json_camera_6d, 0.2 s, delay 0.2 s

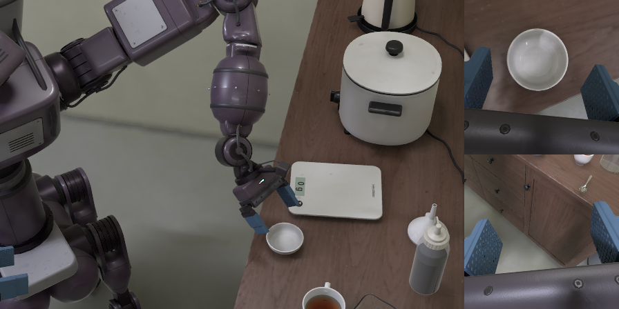R -400 212 1418, 88 -11 47, 47 37 -80, 94. L 98 134 1723, 55 82 16, -67 55 -51, 94. Camera 1422, -3 -69 -72
{"right": {"position": [-0.400, 0.212, 1.418], "rotation": [0.090, -0.922, -0.376, 0.470, 0.372, -0.800], "gripper": 0.094}, "left": {"position": [0.098, 0.134, 1.723], "rotation": [0.506, -0.170, -0.846, -0.666, 0.546, -0.508], "gripper": 0.094}}

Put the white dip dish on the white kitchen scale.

{"right": {"position": [-0.399, 0.212, 1.418], "rotation": [0.089, -0.923, -0.375, 0.471, 0.371, -0.800], "gripper": 0.094}, "left": {"position": [0.101, 0.140, 1.726], "rotation": [0.507, -0.170, -0.845, -0.665, 0.546, -0.509], "gripper": 0.094}}
